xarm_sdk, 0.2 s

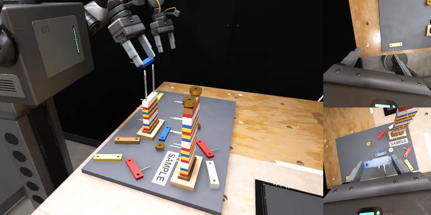R 432 -39 273, 52 -8 -85, -16 -99 0, 79. L 425 348 219, 27 -13 -96, -44 -90 0, 89. Base. Camera 612 -628 436, -19 86 -48, 98 21 -1
right.set_servo_cartesian([432.2, -38.8, 273.0, -179.9, -32.1, -9.1])
right.set_gripper_position(609)
left.set_servo_cartesian([425.3, 347.5, 219.0, 179.9, -17.2, -25.8])
left.set_gripper_position(687)
base.move(0.0, 0.0, 0.0)

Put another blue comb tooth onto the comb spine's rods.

right.set_servo_cartesian([440.1, -41.6, 269.8, -179.9, -32.1, -9.0])
right.set_gripper_position(525)
base.move(0.1, 0.0, 0.0)
